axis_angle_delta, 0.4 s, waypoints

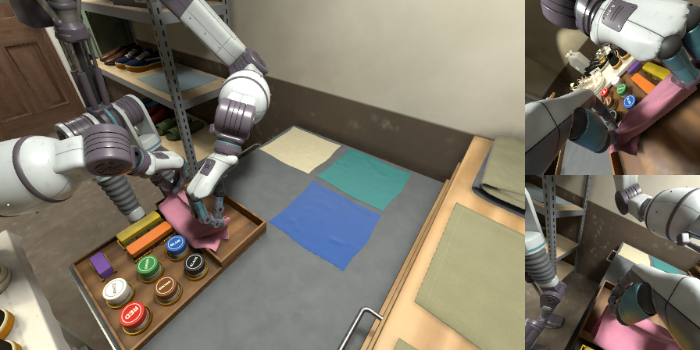R 292 -83 108, -16 2 -99, 20 98 -1, 0, tips 23 66 148, 30 81 153, 6 65 152. L 480 -104 110, 21 -5 -98, 20 98 -1, 0, tips 24 -56 152, 30 -76 153, 6 -61 155. Base. Camera 804 -412 606, -39 66 -64, 87 50 -2

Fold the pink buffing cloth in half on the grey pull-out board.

right position: 0.3 2.2 -2.0; rotation: -0.13 -0.99 0.00 1.7; thumb: 0.0 0.6 -0.3; index: 0.0 -0.6 -0.2; middle: 0.0 -0.1 -0.1
left position: 0.4 2.2 -2.1; rotation: 0.33 0.94 0.01 2.8; gripper: 0.0; thumb: 0.0 -1.9 -0.8; index: -0.1 1.0 -0.3; middle: 0.0 0.9 -0.5
base: 0.0 0.0 0.0
